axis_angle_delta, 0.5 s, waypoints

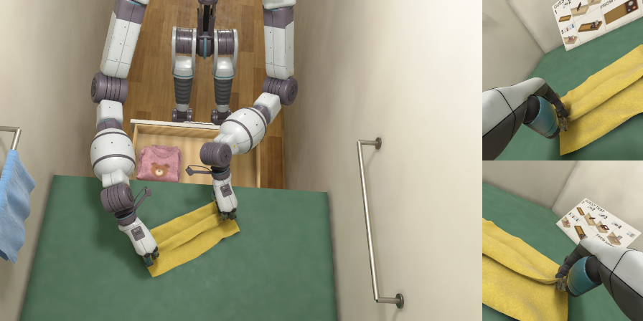R 821 -204 831, 19 9 -98, 87 45 21, 0, tips 22 49 154, 32 66 155, 6 63 153. L 666 51 828, 5 1 -100, -90 -43 -5, 0, tips 23 -51 151, 30 -70 153, 6 -64 153. Base. Camera 1246 -87 2385, -45 13 -88, 6 99 11

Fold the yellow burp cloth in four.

right position: 0.2 0.1 0.1; rotation: -0.39 0.92 -0.01 1.6; thumb: 0.2 2.8 -1.1; index: -0.3 -1.9 -0.8; middle: 0.1 -0.6 -0.3
left position: 0.2 0.2 -0.7; rotation: -0.40 0.89 0.24 8.4; thumb: 0.1 -2.0 -0.9; index: -0.1 1.3 -0.5; middle: 0.1 0.6 -0.3
